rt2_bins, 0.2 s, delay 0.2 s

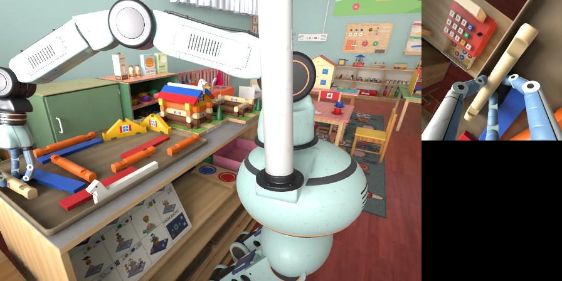R 537 442 848, -1 27 -96, 6 -96 -28, 29, tips 0 -16 150, 20 16 148, -20 16 148. Base. Camera -201 616 1197, 49 -78 -40, -84 -54 1

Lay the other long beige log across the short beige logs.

0 128 124 145 128 128 128 228 128 138 121 127 123 126 130 123 126 128 128 128
